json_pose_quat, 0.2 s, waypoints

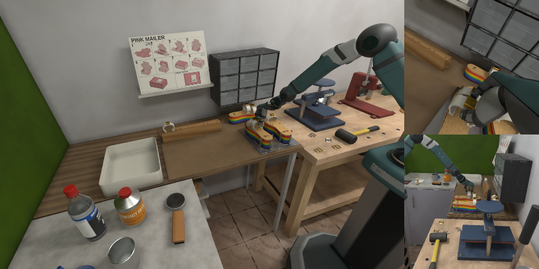R 321 -563 1028, 29 0 -96, 3 -100 1, 8, tips 16 29 124, 16 61 125, 7 45 65. Base. Camera 853 300 1581, -19 -82 -54, -96 26 -6
{"arm": {"position": [0.321, -0.563, 1.028], "rotation": [0.004, 0.989, 0.014, 0.146], "gripper": 0.008, "thumb": [0.016, 0.029, 0.124], "index": [0.016, 0.061, 0.125], "middle": [0.007, 0.045, 0.065]}, "base": [0.000, 0.000, 0.000]}

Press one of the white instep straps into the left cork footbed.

{"arm": {"position": [0.321, -0.564, 1.026], "rotation": [0.004, 0.989, 0.014, 0.147], "gripper": 0.000, "thumb": [0.016, 0.037, 0.122], "index": [0.017, 0.055, 0.123], "middle": [0.006, 0.044, 0.066]}, "base": [0.000, 0.000, -0.001]}
